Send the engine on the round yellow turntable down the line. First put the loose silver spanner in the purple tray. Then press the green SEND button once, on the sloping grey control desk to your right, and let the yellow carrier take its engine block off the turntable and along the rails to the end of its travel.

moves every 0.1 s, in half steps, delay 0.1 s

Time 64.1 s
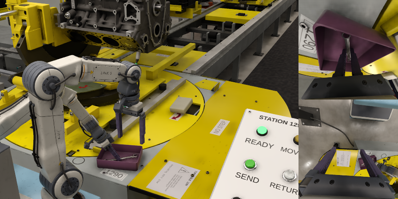C525 R482671525500600500413500549080e428594477 L460759625547587515469500595012e400646582

hold
hold
L500498500
L500490500
L500478500
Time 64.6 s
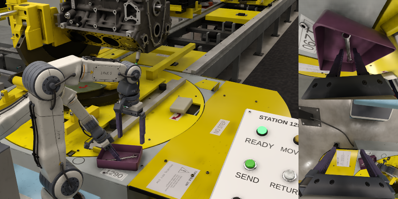C525 R482671525500600500413500549080e428594477 L460759625547587515469500595030e400646582

L500458500
L500436500500500500508
L502412502
L504394504500500500519
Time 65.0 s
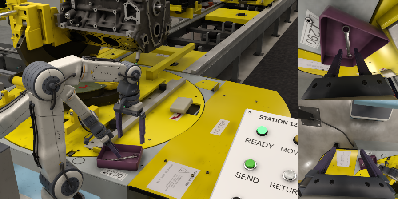C525 R482671525500600500413500549080e428594477 L460752625547587515469500595038e398642580

L508384508
L512382512498500500518
L515390513
L513406514500500500506
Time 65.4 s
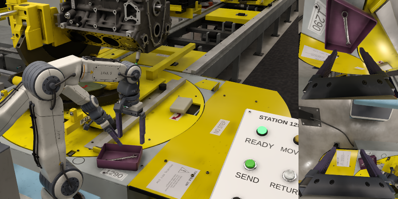C525 R482671525500600500413500549080e428594477 L462732626548587515470501595074e394631575

L510428512
L508452508
L504474504
L502488502
